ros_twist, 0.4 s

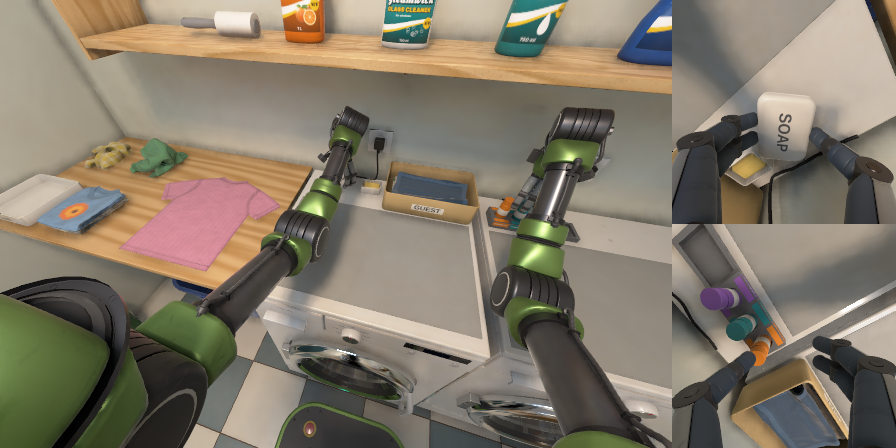R 748 -340 139, 0 0 -100, -90 43 0, 62, tips 0 -40 145, 12 39 146, -12 39 146. L 811 192 58, 3 -6 -100, 70 72 -2, 53, tips 0 35 145, 12 -35 147, -12 -35 147. Base. Camera 113 21 583, 66 19 -73, 27 -96 0

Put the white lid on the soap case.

right_twist: {linear: {x: 0.000, y: 0.000, z: 0.000}, angular: {x: 0.00, y: 0.00, z: 0.00}}
right_gripper: {position: 0.063}
right_thumb: {thumb_x: 0.000, thumb_y: 0.000, thumb_z: 0.000}
right_index: {index_x: 0.000, index_y: 0.000, index_z: 0.000}
right_middle: {middle_x: 0.000, middle_y: 0.000, middle_z: 0.000}
left_twist: {linear: {x: 0.023, y: -0.078, z: 0.001}, angular: {x: 0.01, y: 0.00, z: -0.54}}
left_gripper: {position: 0.038}
left_thumb: {thumb_x: 0.000, thumb_y: 0.000, thumb_z: 0.000}
left_index: {index_x: 0.000, index_y: 0.000, index_z: 0.000}
left_middle: {middle_x: 0.000, middle_y: 0.000, middle_z: 0.000}
cmd_vel: {linear: {x: 0.000, y: 0.000}, angular: {z: 0.000}}
